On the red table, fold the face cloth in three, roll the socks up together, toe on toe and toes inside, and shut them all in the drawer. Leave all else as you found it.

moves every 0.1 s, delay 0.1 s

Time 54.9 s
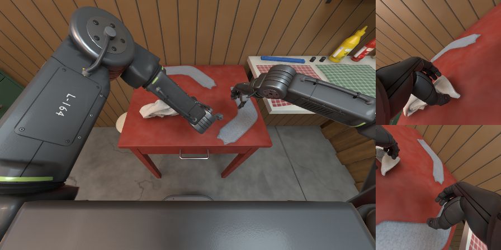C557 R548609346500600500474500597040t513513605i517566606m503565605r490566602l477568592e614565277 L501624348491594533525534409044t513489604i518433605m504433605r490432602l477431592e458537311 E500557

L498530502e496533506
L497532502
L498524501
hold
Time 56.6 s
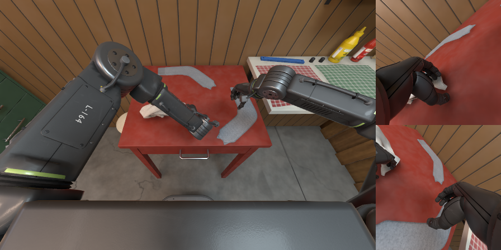C557 R548609346500600500474500597040t513513605i517566606m503565605r490566602l477568592e614565278 L501637350491594533525534409042t513487604i518433605m504433605r490432602l477431592e457551314 E500557

hold
hold
hold
L499500500t500499500i500501500r500505500l500504500
L498501501t500493499i500503500m500501500r500506500l500506500
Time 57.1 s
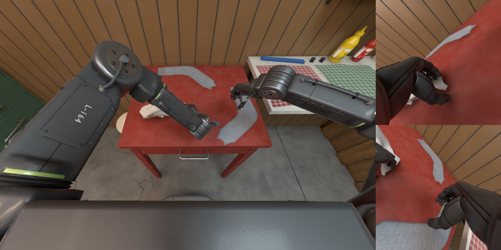C557 R548609346500600500474500597040t513513605i517566606m503565605r490566602l477568592e614565277 L501637349491594533525534409043t513488605i518433605m504433605r490432602l477431592e457550313 E500557

L498501502t501488499i500506500m500503500
L498501502t500490499r500503500l500503500
L498501502t501489498i500507499m500505500r500504500l500503500e495506501
L498501502t500489497i500508498m500506499r500505500l500504500
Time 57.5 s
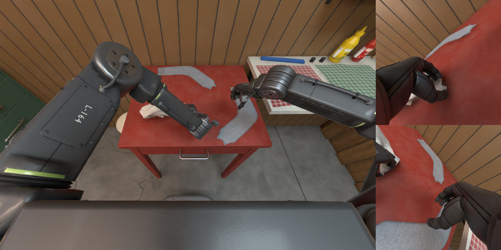C557 R548609346500600500474500597040t513513605i517566606m503565605r490566602l477568592e614565277 L500637350491594533525534409030t513479604i518438605m504435605r490438602l477436592e457551313 E500557

L498501502t500491498i500507499m500506500r500505500l500505500
L498501502t500494498i500505499m500505499r500504500l500504500
L499501502t500496499i500504500m500504500r500504500l500504500
L499501502t500497500i500503500m500504500r500504500l500503500e496505501
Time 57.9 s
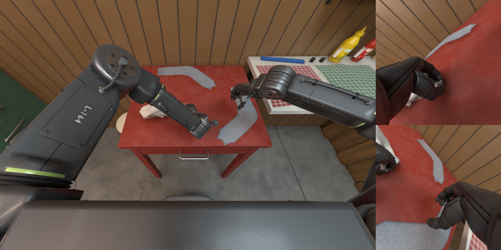C557 R548609346500600500474500597040t513513605i517566606m503565605r490566602l477568592e614565277 L500638351491594533525534409012t514468601i518446604m504442604r490443602l477442592e456552313 E500557

L498501502t500497500i500503500m500503500l500503500e495505500
L498501502t500497500i500503500m500503500r500503500l500503500e496505501
L498502502t500496499i500504499m500503499r500503500l500504500e496505500
Lt500496499m500503500r500503500e496505501
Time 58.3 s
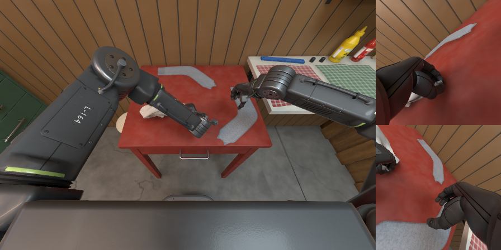C557 R548609346500600500474500597040t513513605i517566606m503565605r490566602l477568592e614565277 L500638352491594533525534409005t514465601i518449604m504446604r490447602l476446592e455553313 E500557

L499501501t500496499m500503500r500503500l500503500
Li500503500
Lt500495498i500504499m500503499
Lm500503499r500502500l501501500
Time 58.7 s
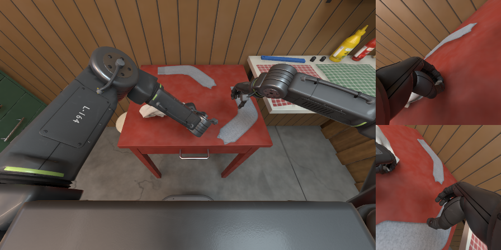C557 R548608346500600500474500597040t513513605i517566606m503565605r490566602l477568592e614565278 L500637352491594533525534409003t514464602i518450604m503448605r490451602l476449592e454553314 E500557

Lt500494498i500504499m500503499
Ll500501500
L499500499
Li499505499m500504500r500502499l500501500
hold
Lt500493498m500504499l500501500
Li500506498r500502500l500501500
Lt500492497m500504498l500502500
L498497500499501499500r500502500
L497479502495505499500
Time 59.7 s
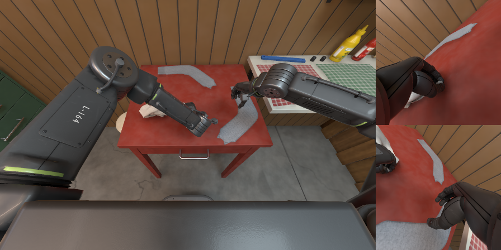C557 R548608346500600500474500597040t513513605i517566606m503565605r490566602l477568592e614565278 L500637353491594533525534409002t514464602i518451605m503449605r489453602l477452592e454553314 E500557

L495457505490509498500e472459499
L493440508486512498500e460447496
L493431508484513497500m501504499e450453493
L493428509485514496500e450457489
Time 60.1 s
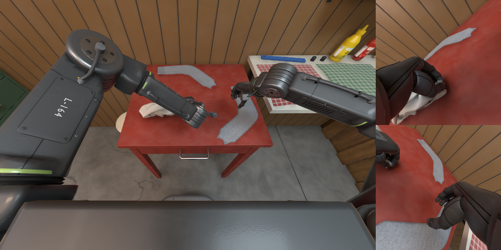C557 R547608346500600500474500597040t513513605i517566606m503565605r490566602l477568592e614564277 L499628354494597526518526405001t514464602i518451605m503449605r489455602l477454592e447544313 E500557

L493427509487513495500t500492497
L494427508491512494500
L495427508494510494500
L496428507497509493500e471468481
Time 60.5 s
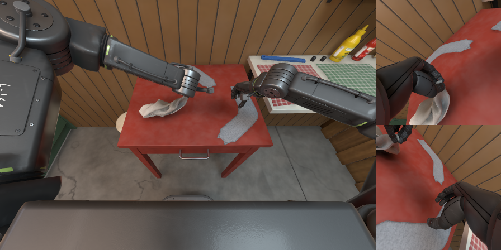C557 R548608346500600500474500597040t513513605i517566606m503565605r490566602l477568592e614565277 L497606356501599511506511401001t514464602i518451605m504450605r489455602l477454592e432530310 E500557

L495428507499508493500e474471481
L495428506499507492500e477474481
L495428506500507492500e479478482
L496428506500507492500e482482484
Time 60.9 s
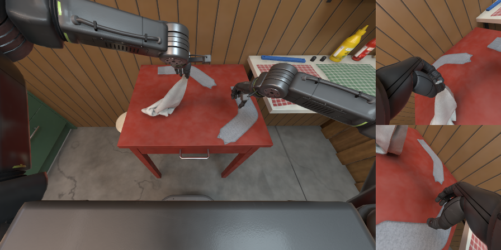C557 R548608346500600500474500597040t513513605i517566606m503565605r490566602l477568592e614565277 L496583359509599508497508400001t514464602i518451605m504450605r489455602l477454592e423521304 E500557

L496429506500507492500e485485486
L496429506500507492500e488488488
L495429506499507492500e492489490
L495429506499507492500e495491492
